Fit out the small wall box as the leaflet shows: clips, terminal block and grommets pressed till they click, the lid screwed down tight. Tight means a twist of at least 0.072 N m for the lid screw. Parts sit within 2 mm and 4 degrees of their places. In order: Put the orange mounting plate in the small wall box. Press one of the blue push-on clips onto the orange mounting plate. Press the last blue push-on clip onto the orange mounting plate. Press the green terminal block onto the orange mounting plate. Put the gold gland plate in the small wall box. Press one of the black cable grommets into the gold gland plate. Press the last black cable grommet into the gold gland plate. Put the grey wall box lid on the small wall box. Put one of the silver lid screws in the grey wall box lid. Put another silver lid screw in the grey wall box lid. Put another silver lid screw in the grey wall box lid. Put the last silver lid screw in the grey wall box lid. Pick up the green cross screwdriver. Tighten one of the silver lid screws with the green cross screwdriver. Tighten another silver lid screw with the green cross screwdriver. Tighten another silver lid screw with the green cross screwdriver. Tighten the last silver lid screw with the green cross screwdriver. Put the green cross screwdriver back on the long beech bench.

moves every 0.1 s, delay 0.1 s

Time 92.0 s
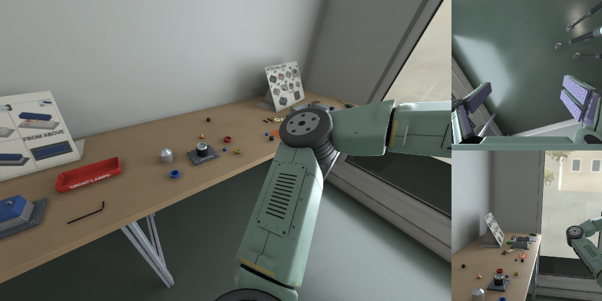C538 R614569256510599492401509488120e545542316 E519537

hold
R500497500
R500492500e500492500
R500487500e500486501
R500487500e500486501
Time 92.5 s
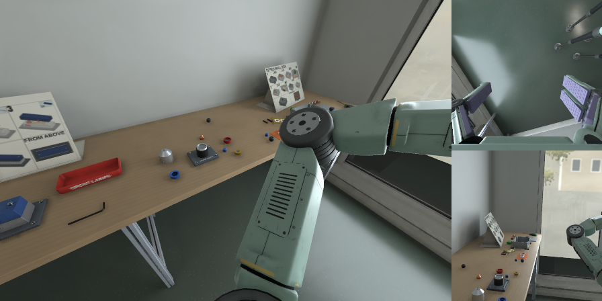C538 R614568256510599492401509488120e545542316 E519537

R500493500e500492500
hold
hold
hold
hold
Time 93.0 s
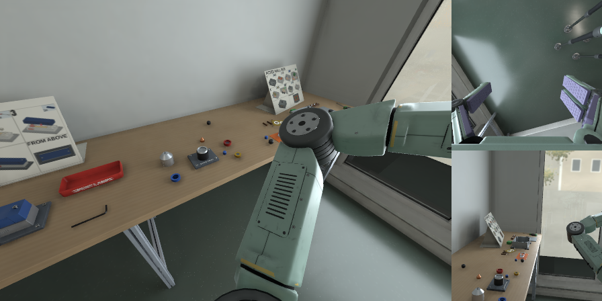C538 R614569256510599492401509488120e545542316 E519537

hold
B501499501
B503496504
B505493507
B508490510
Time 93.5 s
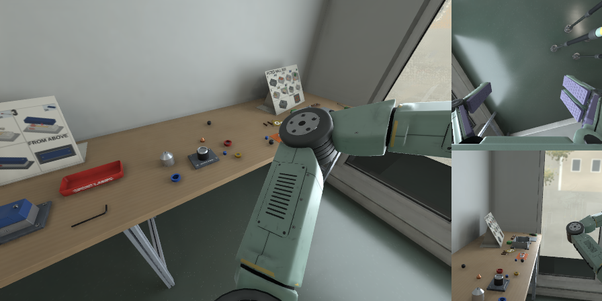C537 R614568256510599492401509488120e545542316 E519537

B510486513
B513483516
B515480518
B517478521
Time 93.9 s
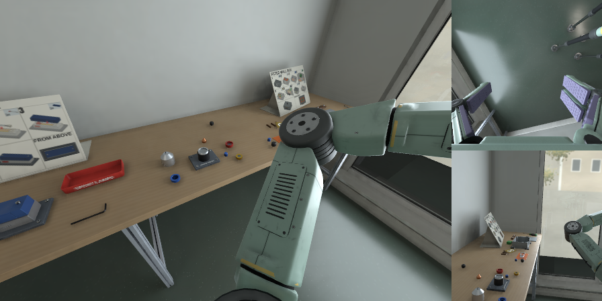C537 R614569256510599492401509488120e545542316 E519537

B519475524
B521472527
B523469529
B526467532
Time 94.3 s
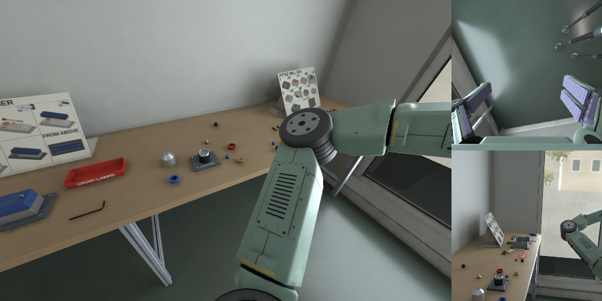C537 R614569256510599492401509488120e545542315 E519537

B527465533
B529464535
B530462537
B531460538
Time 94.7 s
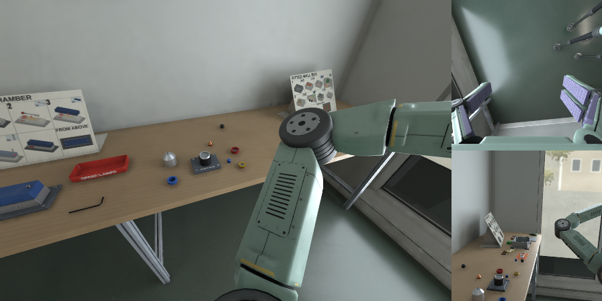C537 R614569256510599492401509488120e544542315 E519537

B532459539
B534458541
B534457542
B534457542
